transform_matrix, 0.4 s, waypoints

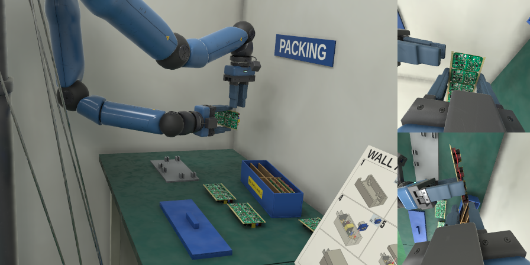R 611 105 246, 0 0 -100, 94 34 0, 24. L 593 145 189, 94 34 -1, -1 0 -100, 60. Base. Camera 16 -1283 511, 31 92 -24, 95 -31 5
right matrix: -0.341 0.940 -0.002 0.611 0.940 0.341 0.002 0.105 0.003 -0.001 -1.000 0.246; gripper: 0.024
left matrix: 0.342 -0.006 0.940 0.593 -0.940 -0.002 0.342 0.145 0.000 -1.000 -0.006 0.189; gripper: 0.060
base: 0.000 0.000 0.000

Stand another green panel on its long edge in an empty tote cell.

right matrix: -0.342 0.940 -0.002 0.611 0.940 0.342 0.002 0.105 0.002 -0.001 -1.000 0.228
left matrix: 0.342 -0.005 0.940 0.594 -0.940 -0.002 0.342 0.145 0.000 -1.000 -0.005 0.189; gripper: 0.056
